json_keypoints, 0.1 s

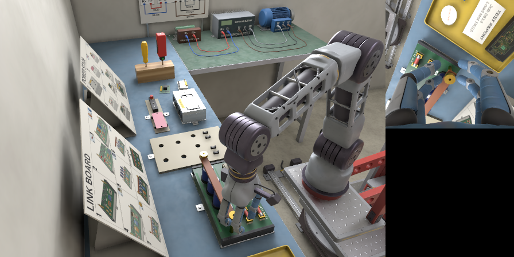R 802 217 100, -4 6 -100, 83 56 0, 32, tips 18 -24 146, 18 24 147, -18 24 146, -18 -24 147. Base. Camera 1037 591 715, -23 -75 -62, -96 29 0
{"arm": {"points": [807.5, 209.8, 220.1, 780.8, 203.0, 100.5, 823.6, 231.8, 100.4], "thumb": [18.0, -23.8, 146.4], "index": [18.4, 23.8, 146.7], "middle": [-18.4, 23.6, 146.3], "ring": [-18.4, -23.6, 146.5]}, "base": [0.0, 0.0, 0.000]}

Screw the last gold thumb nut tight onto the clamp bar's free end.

{"arm": {"points": [804.5, 206.7, 220.1, 784.8, 187.1, 100.6, 807.8, 233.2, 100.4], "thumb": [18.0, -24.1, 146.5], "index": [18.4, 23.7, 146.8], "middle": [-18.4, 23.6, 146.4], "ring": [-18.4, -23.6, 146.6]}}
